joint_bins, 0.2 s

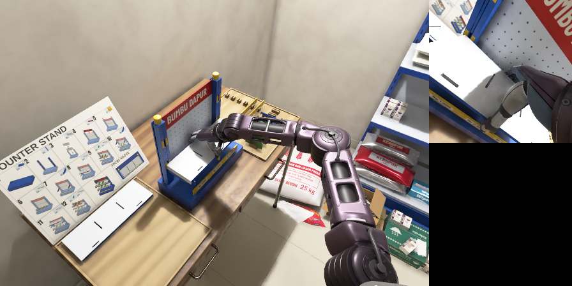R joints 104 76 -115 79 81 -40 21, 539 -489 142, 8 -3 -100, 98 -19 8, 81, tips 14 -16 100, 18 98 98, 3 97 101, -11 97 98, -23 92 83. Torso joints 572. Base. Camera 234 111 873, 28 -64 -72, -91 -41 0

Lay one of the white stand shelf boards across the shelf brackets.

131 128 130 127 130 124 125 255 129 125 127 128 130 127 128 130 127 128 130 127 128 130 127 128 128 128 128
